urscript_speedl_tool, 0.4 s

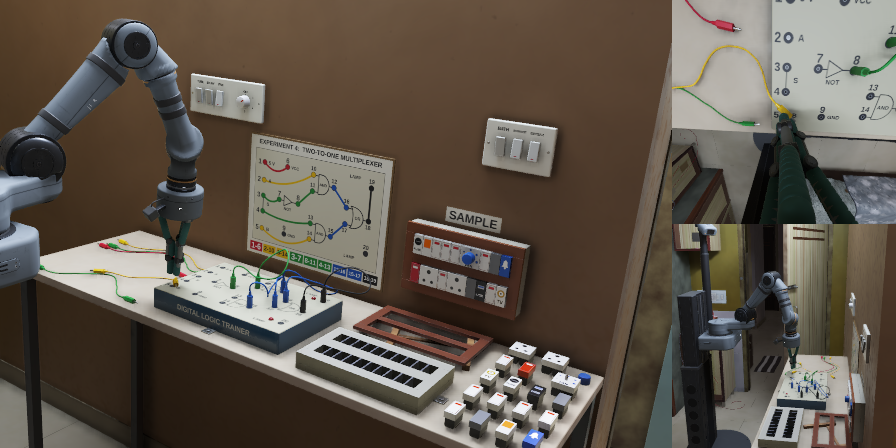R -324 591 1559, -8 99 9, 98 6 20, 2. Base. Camera 682, 2 28 96, 100 -7 0

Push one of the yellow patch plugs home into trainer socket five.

speedl(in_tool([-0.001, 0.000, 0.005, 0.00, 0.00, 0.00]), a=5)
rq_move(254)
set_base([0.000, 0.000, 0.000])
